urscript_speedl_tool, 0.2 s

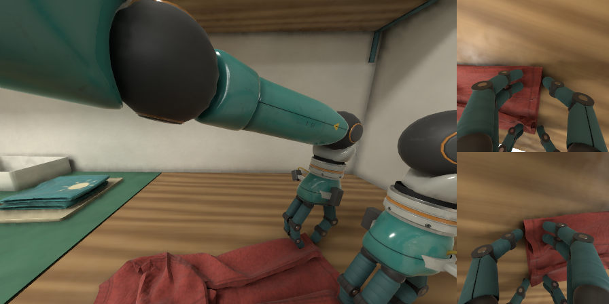R 202 264 148, -12 99 -3, -97 -13 -21, 32, tips 0 -25 145, 12 24 147, -12 23 147. L 173 263 280, -13 99 -3, 97 13 21, 31, tips 0 25 145, 12 -24 147, -12 -23 146. Base. Head 18 14. Camera 286, 0 25 97, 100 0 0

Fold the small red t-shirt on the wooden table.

speedl(in_tool([-0.004, -0.001, 0.025, 0.00, 0.00, 0.00]), a=5) # right
rq_move(190) # right
set_thumb([0.000, 0.000, 0.000]) # right
set_index([0.000, 0.000, 0.000]) # right
set_middle([0.000, 0.000, 0.000]) # right
speedl(in_tool([0.001, 0.003, 0.025, 0.00, 0.00, 0.00]), a=5) # left
rq_move(191) # left
set_thumb([0.000, 0.000, 0.000]) # left
set_index([0.000, 0.000, 0.000]) # left
set_middle([0.000, 0.000, 0.000]) # left
set_base([0.000, 0.000, 0.00])
set_head([0.00, 0.00])
